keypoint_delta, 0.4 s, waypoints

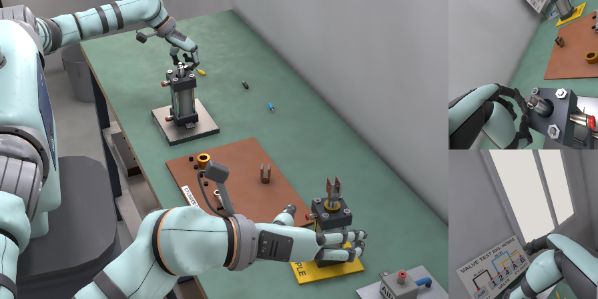R 112 575 565, 56 39 73, 80 -4 -59, 81, tips 13 -10 103, 18 89 104, 3 90 105. L -129 901 1493, 0 100 0, -98 0 19, 1, tips 9 -29 91, 20 -47 92, 6 -37 61. Base. Camera 1066, -2 62 78, 100 3 0

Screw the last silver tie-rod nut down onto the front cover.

R500500501 L501501501495500500504500498t495502500i504496499m500500500 B500500500
